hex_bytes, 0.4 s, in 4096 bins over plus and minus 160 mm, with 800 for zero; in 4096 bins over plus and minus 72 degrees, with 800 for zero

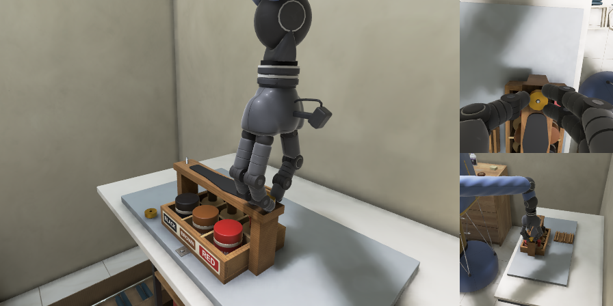R 71 201 395, 0 100 0, -77 1 -64, 17, tips 0 -21 176, 15 17 177, -15 21 177. Base. Camera 376, 1 31 95, 100 -3 0

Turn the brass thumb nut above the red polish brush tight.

7FF7FB8018008069A7FCA8008008008008138068007F3801800800800
